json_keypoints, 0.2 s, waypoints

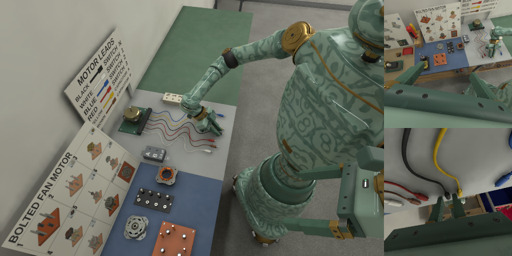R 334 -227 20, -56 39 -73, -58 -82 0, 21. L 392 245 479, 55 -40 -73, -75 -62 -22, 110. Base. Camera 614 317 883, -15 -57 -81, -96 29 -2
{"right": {"points": [401.1, -273.6, 107.9, 346.0, -209.9, 20.0, 322.1, -243.8, 20.1]}, "left": {"points": [326.1, 293.3, 567.2, 343.6, 204.6, 464.9, 440.9, 285.8, 493.8]}, "base": [0.0, 0.0, 0.000]}

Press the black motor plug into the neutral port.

{"right": {"points": [400.7, -274.3, 101.8, 345.5, -210.5, 13.9, 321.6, -244.3, 14.1]}, "left": {"points": [326.2, 293.4, 567.1, 343.7, 204.7, 464.9, 441.1, 285.9, 493.8]}}
